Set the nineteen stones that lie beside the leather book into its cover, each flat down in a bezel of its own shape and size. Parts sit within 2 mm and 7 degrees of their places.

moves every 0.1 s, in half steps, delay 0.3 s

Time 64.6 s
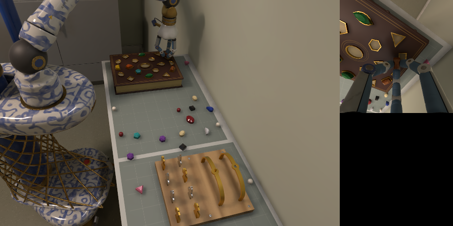C546 R511656497500600498596501527013t500486646i515508646m489507646e438566472

hold
Rm502498499
hold
hold
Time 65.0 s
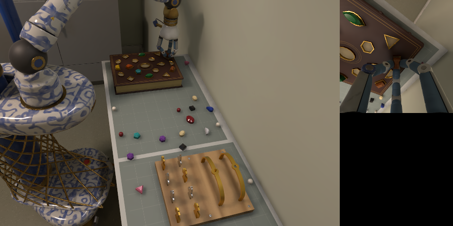C546 R513658499500600499596500528013t500486646i515508646m489506647e440569474

R500500498500502500500
R500502498500506500500
R502504498500506500500
R502504498500504500500
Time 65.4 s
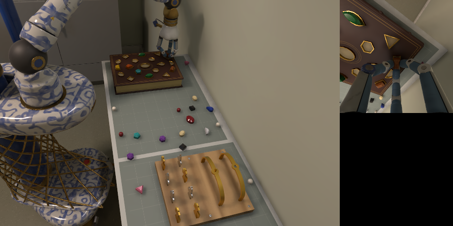C546 R513658499500600499596500528013t500486646i514508646m488506647e440568473

R500506498
R500506500500502500500
R500506500
R500506500
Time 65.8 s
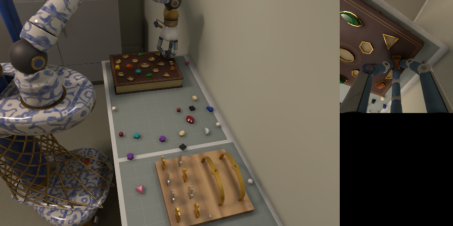C546 R513658499500600499597500525013t500486646i514508646m488506647e440569474

hold
R500502500
hold
Rt500506498i496495498
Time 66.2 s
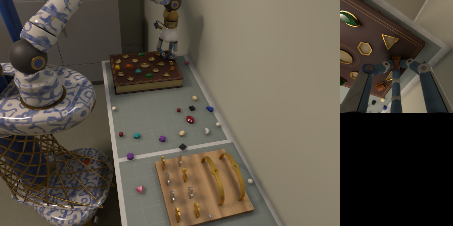C546 R513660499500600499597500524013t500485646i514508646m488506647e440569474

Ri495495498m504497498
Ri494494497
Rt500505498i496496498m503498498
Rt500502499i498499499m501499499
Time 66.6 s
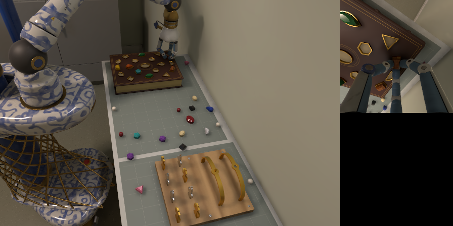C546 R513660499500600499597500524013t500486646i514508646m488506647e440569474

Rt500499500i501500500m499500500
R500500500t500499500i501501500m499501500
Rt500498499i502501500m498501500
R500496500t500498499i503502500m497502500
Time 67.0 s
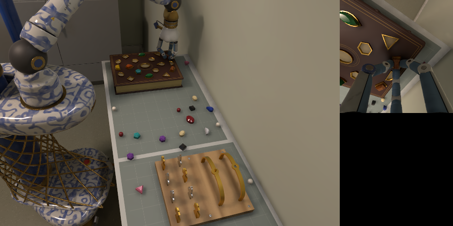C546 R513660499500600499597500524014t500485647i514508646m488506646e440569474

R500492498t500494500i505503500m493504500
R496480494500498500500t500491500i508504500m491506500
R490468484500492500500i506503501
R474468458500478500500t500496500i503501501
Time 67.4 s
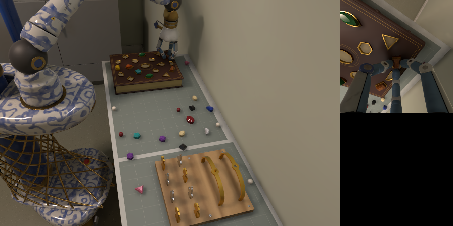C546 R513659499500600499597500524019t500482646i517510646m486508646e440569474

R458476432500462500500
R441486410500448500500
R433492398500440500500e456432436
R433498396498438502500
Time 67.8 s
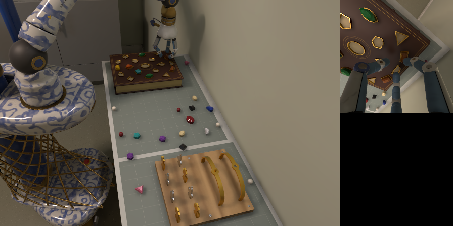C546 R509654492500600499594500535036t500474646i523513646m478513646e437563470

R437500404498444502500
R451502424498458502500
R466502446498474502500
R482506468498488502500
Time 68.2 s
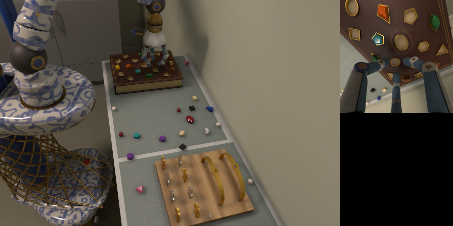C546 R495653472501600500570499571036t500474647i523513647m478513647e428549457

R492508486498496502500
hold
hold
hold
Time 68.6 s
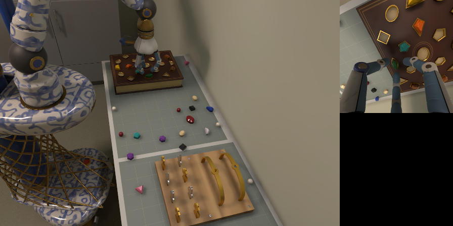C546 R489653462500600500557500582036t500474647i523513647m478513647e424543448

R500502500
R502506502
R502510502
R500510502
R498508500
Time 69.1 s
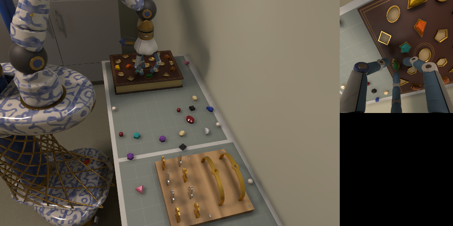C546 R489654462499600500557501582036t500474647i523513647m478513647e424544448

R496506498
hold
R496502500
R496502500
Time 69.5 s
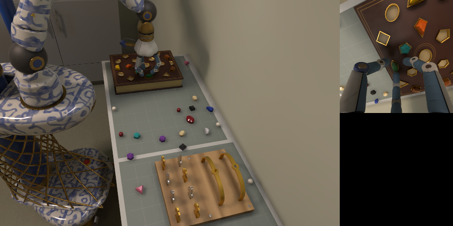C546 R489656462499600499557501582036t500474647i523513647m478513647e425544449

R498504500
R500504498
hold
hold
